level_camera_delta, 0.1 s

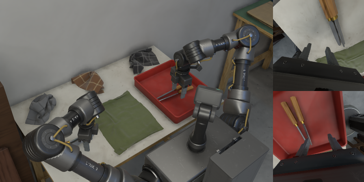R 240 1117 1173, -1 100 -1, 49 0 -87, 61. L -163 1128 862, 1 100 1, 9 -1 100, 49. Base. Camera 1212, 2 69 72, 100 -3 0

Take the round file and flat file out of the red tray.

R523500538501497500504 L462499497500481501503 B500500500
